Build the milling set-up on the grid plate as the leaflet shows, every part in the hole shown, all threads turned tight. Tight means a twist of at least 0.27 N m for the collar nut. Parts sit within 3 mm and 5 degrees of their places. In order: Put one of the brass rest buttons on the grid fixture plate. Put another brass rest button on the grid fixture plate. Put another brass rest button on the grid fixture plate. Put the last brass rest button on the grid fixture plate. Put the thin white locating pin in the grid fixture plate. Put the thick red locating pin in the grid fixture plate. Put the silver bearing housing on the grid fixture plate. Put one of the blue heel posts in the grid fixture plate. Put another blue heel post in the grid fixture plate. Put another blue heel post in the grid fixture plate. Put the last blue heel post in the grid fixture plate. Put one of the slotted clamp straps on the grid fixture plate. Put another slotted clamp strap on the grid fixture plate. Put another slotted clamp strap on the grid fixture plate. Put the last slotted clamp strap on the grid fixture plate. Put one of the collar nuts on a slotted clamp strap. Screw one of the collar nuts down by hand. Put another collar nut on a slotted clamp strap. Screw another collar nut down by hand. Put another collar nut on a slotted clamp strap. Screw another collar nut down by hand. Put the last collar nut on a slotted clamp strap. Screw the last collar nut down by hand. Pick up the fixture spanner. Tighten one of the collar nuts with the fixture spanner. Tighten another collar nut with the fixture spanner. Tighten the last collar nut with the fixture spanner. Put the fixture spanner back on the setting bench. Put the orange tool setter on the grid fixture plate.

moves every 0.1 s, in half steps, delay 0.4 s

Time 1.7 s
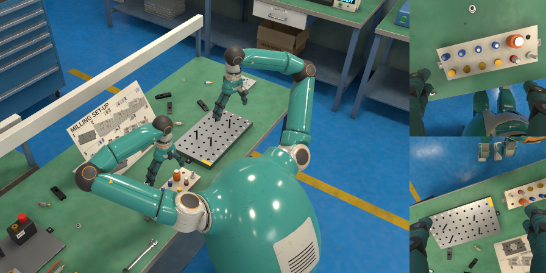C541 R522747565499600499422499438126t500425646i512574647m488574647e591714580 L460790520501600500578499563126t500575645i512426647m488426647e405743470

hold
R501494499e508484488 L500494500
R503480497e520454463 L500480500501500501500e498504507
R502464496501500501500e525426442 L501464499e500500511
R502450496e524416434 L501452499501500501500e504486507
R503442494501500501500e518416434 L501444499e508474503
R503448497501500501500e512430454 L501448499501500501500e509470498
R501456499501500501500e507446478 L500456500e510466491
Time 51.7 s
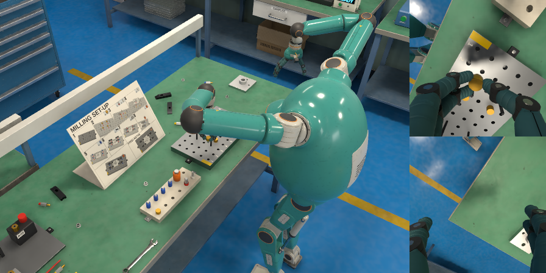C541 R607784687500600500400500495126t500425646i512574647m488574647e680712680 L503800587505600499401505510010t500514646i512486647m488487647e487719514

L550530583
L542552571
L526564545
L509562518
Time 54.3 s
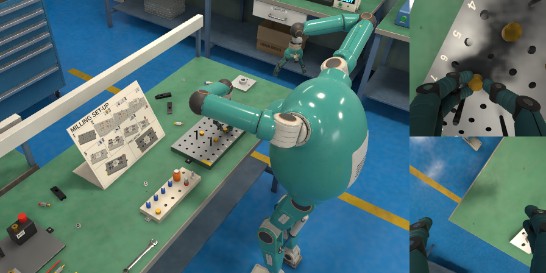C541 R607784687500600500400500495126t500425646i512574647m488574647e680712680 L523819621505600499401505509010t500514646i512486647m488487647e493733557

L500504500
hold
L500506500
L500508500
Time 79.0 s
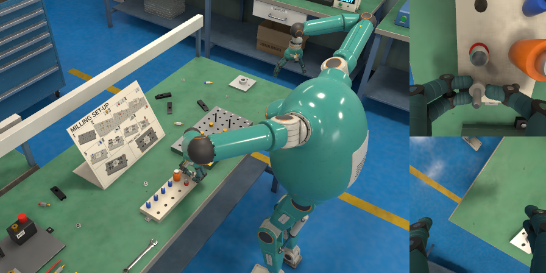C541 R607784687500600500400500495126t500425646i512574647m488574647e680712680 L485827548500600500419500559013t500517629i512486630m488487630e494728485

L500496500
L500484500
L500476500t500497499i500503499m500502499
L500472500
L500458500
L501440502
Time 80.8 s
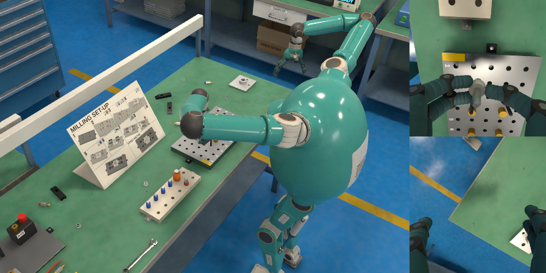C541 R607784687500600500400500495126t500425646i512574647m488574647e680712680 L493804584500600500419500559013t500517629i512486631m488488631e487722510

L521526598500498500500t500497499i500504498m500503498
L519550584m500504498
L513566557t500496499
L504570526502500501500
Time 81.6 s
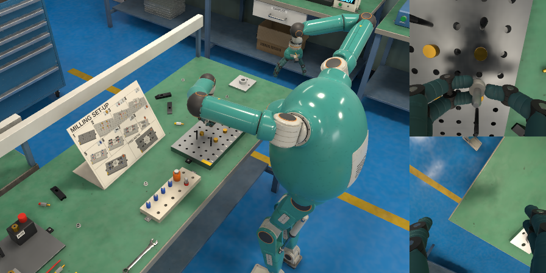C541 R607784687500600500400500495126t500425646i512574647m488574647e680712680 L501815624501600499418501558012t500517629i512486631m488488631e492733553

hold
L499502498
L501506498
L502508499
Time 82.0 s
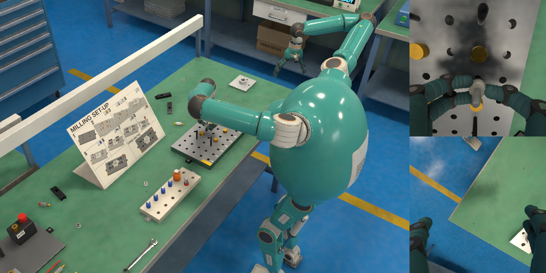C541 R607784687500600500400500495126t500425646i512574647m488574647e680712679 L501820624500600500418500558012t500517629i512486631m488488631e492736554

L502506499
L500504500
L500504500
L500506500
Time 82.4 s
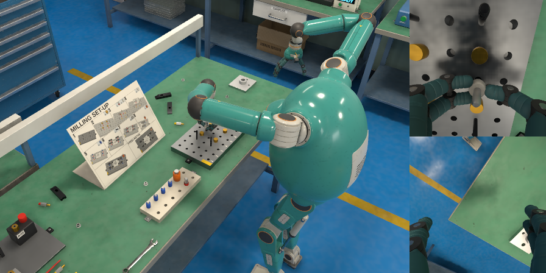C541 R607784687500600500400500495126t500425646i512574647m488574647e680712679 L501821624500600500418500558013t500517629i512486631m488488630e492737554

L498506501
L500506500
L500508500
L500508500
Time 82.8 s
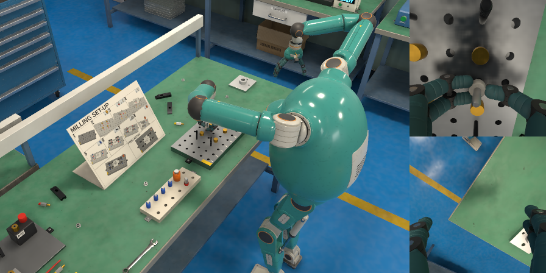C541 R607784687500600500400500495126t500425646i512574647m488574647e680712680 L501822624500600500418500558013t500517629i512486631m488488630e492738554

L500508500
L500508500
hold
L500504500
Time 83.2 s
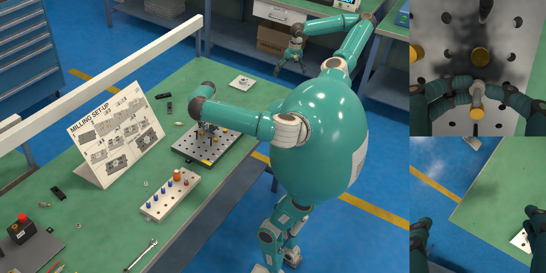C541 R607784687500600500400500495126t500425646i512574647m488574647e680712680 L501824624500600500418500558013t500517629i512486631m488488630e492739554

hold
L500504500
hold
L500504500
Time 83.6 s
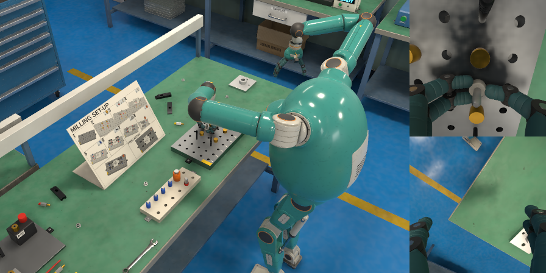C541 R607784687500600500400500495126t500425646i512574647m488574647e680712680 L501825624500600500418500558013t500517629i512486631m488488630e492739555

L500506500t500497499i500504498m500502500
L500500500t500496499
Li500505498
Li500505497m500503499
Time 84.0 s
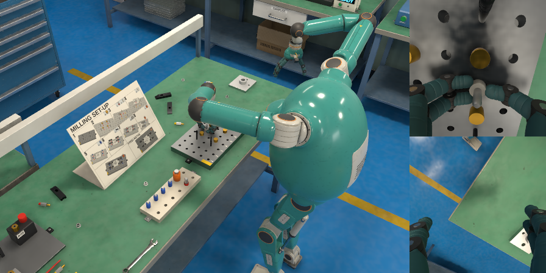C541 R607784687500600500400500495126t500425646i512574647m488574647e680712679 L501825624500600500418500558013t500517629i512486630m488488630e492740555

hold
hold
hold
hold
Lt500498500i500502499m500501500
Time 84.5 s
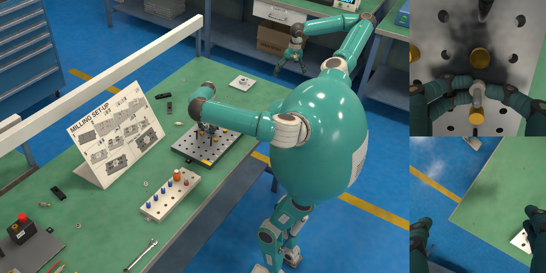C541 R607784687500600500400500495126t500425646i512574647m488574647e680712680 L501825624500600500418500558013t500517629i512486630m488488630e492740555

Lt500501500i500499500m500499500
Lt500502500i500498500m500498500
Lt500503500i500497500m500497500
Lt500504500i500496500m500496500
Lt500508500i500492500m500490500
Lt500508500
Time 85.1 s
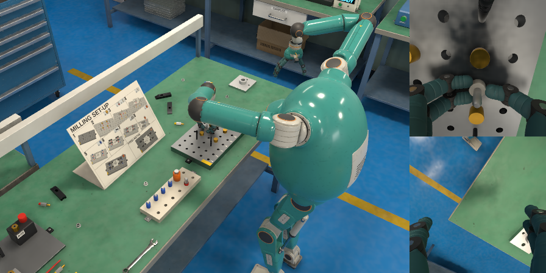C541 R607784687500600500400500495126t500425646i512574647m488574647e680712679 L501825624500600500418500558014t500518630i512486631m488487631e492740555

Lt500507501
hold
Lt500503501
hold
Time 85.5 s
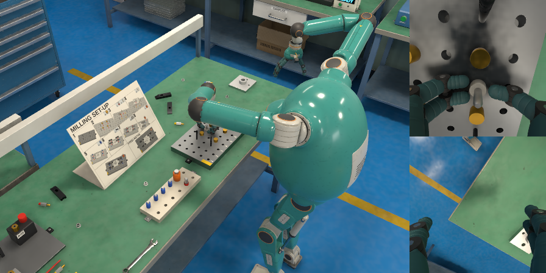C541 R607784687500600500400500495126t500425646i512574647m488574647e680712680 L501825624500600500418500558026t500524629i512480630m488481630e492740555

Lt500501500
Lt500500501
Lt500499500
Lt500498500
L500482500t500498500
L502452499t500498500
L499422496t500497500
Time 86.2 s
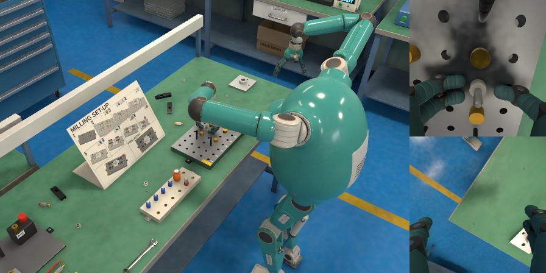C541 R607784687500600500400500495126t500425646i512574647m488574647e680712680 L501825624500600500418500558035t500529630i512477630m488476630e492740555

L497406488500502500500t500498500
L491422461500510500500
L482454424499520498500
L473480402498526499500
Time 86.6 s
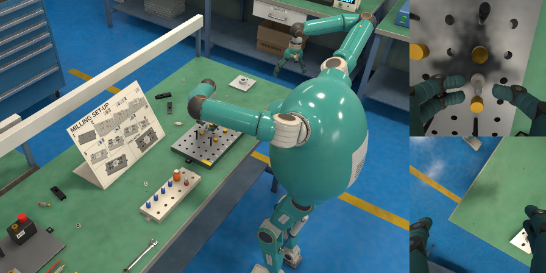C541 R607784687500600500400500495126t500425646i512574647m488574647e680712679 L501818624500600500418500558033t500526630i512477630m488476630e492737554

L471494396498528501500
L471500396500528500500
L473500395499528498500
L473500395498528499500e506484400
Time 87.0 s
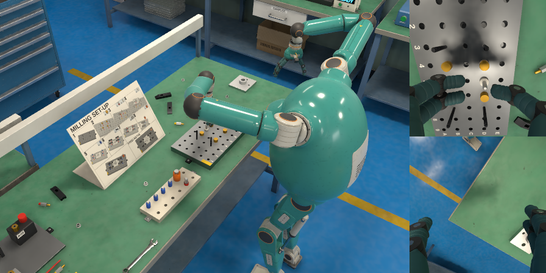C541 R607784687500600500400500495126t500425646i512574647m488574647e680712680 L498804612500600500425500566031t500525630i512477630m488476630e489727543

L471500396498528501500e513482402
L471500396500528500500
L473504395499526498500
L472500398500526500500
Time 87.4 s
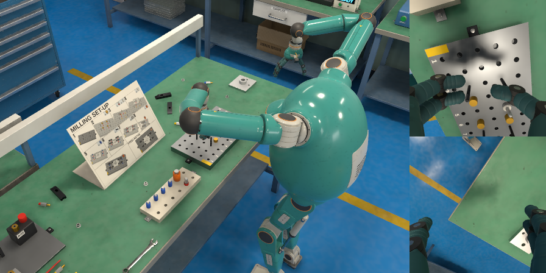C541 R607784687500600500400500495126t500425646i512574647m488574647e680712679 L492803589500600500441500581031t500525630i512477630m488476630e486725519

L472500398498528501500
L474506397498528499500
L474516399499526498500
L478532419500522500500
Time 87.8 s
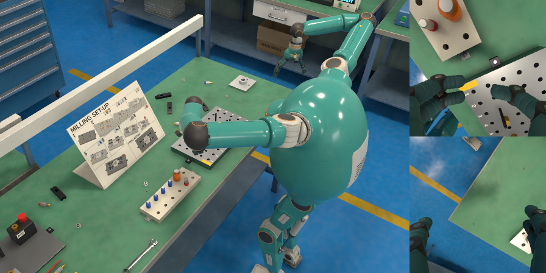C541 R607784687500600500400500495126t500425646i512574647m488574647e680712680 L485804566500600501459499591031t500525630i512477630m488476630e490722497

L485548450498514501500
L493540477498506501500
L498518494
L500502500
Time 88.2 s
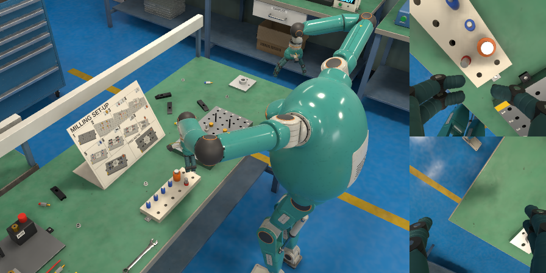C541 R607784687500600500400500495126t500425646i512574647m488574647e680712680 L480806543500600500478500598031t500525630i512477630m488476630e499720478

hold
hold
L500510500500502500500
L500528500500504500500
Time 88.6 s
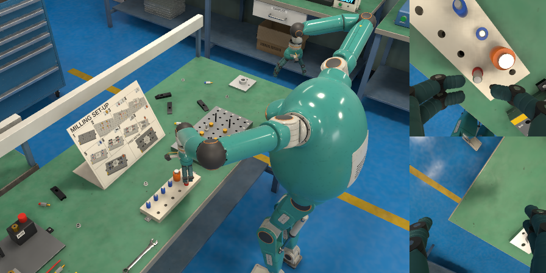C541 R607784687500600500400500495126t500425646i512574647m488574647e680712680 L478813539500600500483500599031t500525630i512477630m488476630e501722475

L500538500e490510509
L500536500e491508511
L500534500e491510511
L500532500
